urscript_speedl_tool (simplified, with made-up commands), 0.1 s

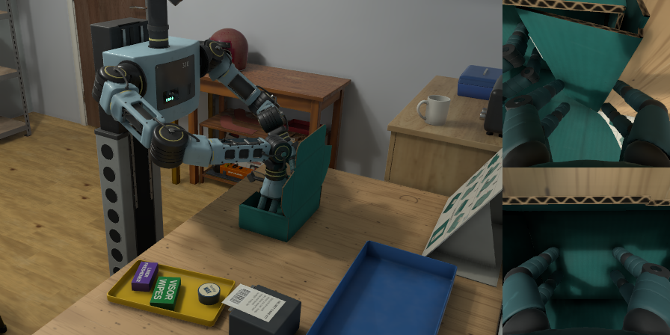R 88 781 1350, 0 100 0, 48 0 88, 69, tips 19 -43 131, 19 42 131, -19 43 131, -19 -42 131. L 178 718 1458, 46 78 -41, 49 16 86, 63, tips 18 42 131, 19 -37 131, -19 -32 131, -19 31 131. Base. Camera 798, 1 42 91, 100 -3 0

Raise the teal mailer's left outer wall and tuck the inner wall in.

right: speedl(in_tool([0.000, 0.000, 0.000, 0.00, 0.00, 0.00]), a=5)
right: rq_move(107)
right: set_thumb([0.000, 0.000, 0.000])
right: set_index([0.000, 0.001, 0.009])
right: set_middle([0.000, 0.000, 0.000])
right: set_ring([0.000, -0.013, 0.001])
left: speedl(in_tool([0.034, 0.005, 0.029, -0.25, -0.27, 0.19]), a=5)
left: rq_move(122)
left: set_thumb([0.000, 0.000, 0.000])
left: set_index([0.000, 0.010, 0.000])
left: set_middle([0.000, 0.013, 0.000])
left: set_ring([0.000, -0.012, 0.000])
set_base([0.000, 0.000, 0.00])
